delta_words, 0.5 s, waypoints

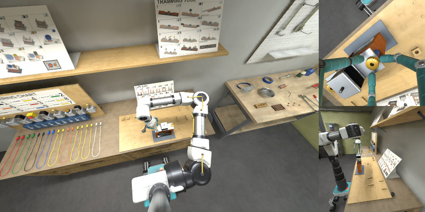R -32 845 322, 23 97 5, -54 9 84, 35, tips 0 -24 199, 21 12 199, -20 12 199. Base. Camera 1075, 0 84 54, 100 0 0

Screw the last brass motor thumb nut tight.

R down 5 tipnear 9 ccw 36 tipright 2 open 1t500500500i500499500m500500500 B500500500
